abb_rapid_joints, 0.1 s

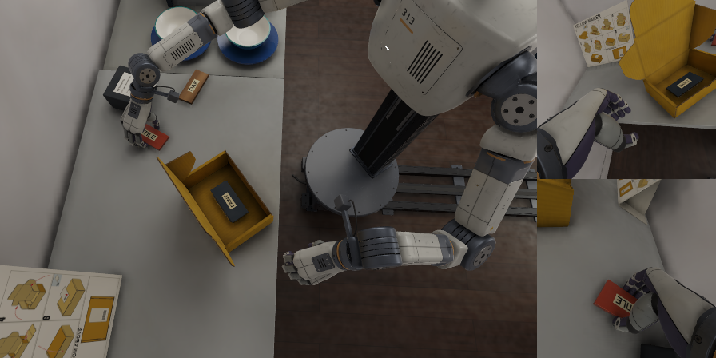R joints 54 36 -52 45 81 -48 -35, 709 -359 795, 0 0 -100, 89 46 0, 53, tips 15 10 125, 21 78 126, 4 78 125, -13 77 121, -27 88 110. L joints 24 32 -13 115 43 -86 26, 538 204 941, -4 -26 -97, -99 14 0, 40, tips 15 -20 125, 21 -74 125, 4 -74 126, -12 -75 122, -27 -77 109. Torso joints 709. Base. Camera 662 229 1728, -19 -26 -95, -83 55 1
T_ROB_R: MoveAbsJ [54.5,36.2,-52.2,44.8,80.8,-47.6,-35.3], vmax, fine, tool0;
T_ROB_R: g_MoveTo 52.8;
T_ROB_R: Set_thumb [15.1,10.1,124.5];
T_ROB_R: Set_index [20.8,77.8,125.5];
T_ROB_R: Set_middle [4.0,78.0,125.5];
T_ROB_R: Set_ring [-12.8,76.6,121.4];
T_ROB_R: Set_little [-27.3,88.0,109.6];
T_ROB_L: MoveAbsJ [23.5,32.3,-13.0,115.1,42.9,-86.1,25.8], vmax, fine, tool0;
T_ROB_L: g_MoveTo 39.6;
T_ROB_L: Set_thumb [15.3,-19.7,124.6];
T_ROB_L: Set_index [21.3,-74.3,125.4];
T_ROB_L: Set_middle [3.6,-74.3,125.6];
T_ROB_L: Set_ring [-12.1,-74.6,121.6];
T_ROB_L: Set_little [-27.4,-77.1,109.5];
Set_torso [708.7];
Set_base [0.0,0.0,0.0];

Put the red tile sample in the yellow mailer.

T_ROB_R: MoveAbsJ [54.5,36.1,-52.2,44.6,80.8,-47.6,-35.4], vmax, fine, tool0;
T_ROB_R: g_MoveTo 35.1;
T_ROB_R: Set_thumb [17.1,39.1,119.5];
T_ROB_R: Set_index [20.8,66.8,123.5];
T_ROB_R: Set_middle [4.1,73.0,124.5];
T_ROB_R: Set_ring [-12.8,74.6,121.4];
T_ROB_R: Set_little [-27.3,89.0,109.6];
T_ROB_L: MoveAbsJ [23.6,32.3,-13.0,115.0,42.9,-86.2,25.8], vmax, fine, tool0;
T_ROB_L: g_MoveTo 39.3;
T_ROB_L: Set_thumb [15.3,-19.8,124.6];
T_ROB_L: Set_middle [3.7,-73.9,125.6];
T_ROB_L: Set_ring [-12.1,-74.5,121.7];
T_ROB_L: Set_little [-27.5,-77.3,109.4];
Set_base [0.0,-0.1,0.0];
